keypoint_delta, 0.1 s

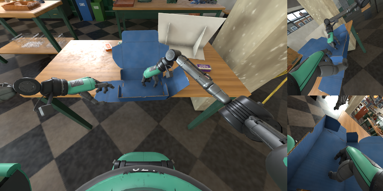R 37 445 399, 3 100 0, -99 3 11, 28, tips 15 17 125, 15 77 125, 6 43 74, -10 40 66, -22 39 59. L -203 371 260, 22 96 15, -80 26 -54, 32, tips 63 -49 105, 18 -119 113, 3 -73 121, -11 -49 102, -21 -40 79. Base. Head 0 46. Camera 1264, 0 81 58, 100 0 0

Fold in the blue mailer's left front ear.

R496518500518497496502502497t500500500i499516500m500500500r500500499l500500500 L499501503504500501497502496t495446469i509476485m501420481r494410501l481423512 B500500500
